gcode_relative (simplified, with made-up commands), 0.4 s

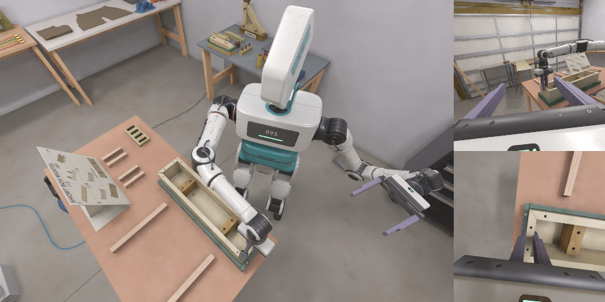R 528 39 116, 2 -1 -100, -42 -91 0, 17. L 352 373 341, 67 -74 -7, -74 -68 1, 128. Base. Camera 725 22 1015, -55 -21 -81, -32 95 -2

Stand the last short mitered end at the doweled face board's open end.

T1 G91 G1 X-0.1 Y0.2 Z-3.8 A0.0 B0.0 C0.0 S0.0
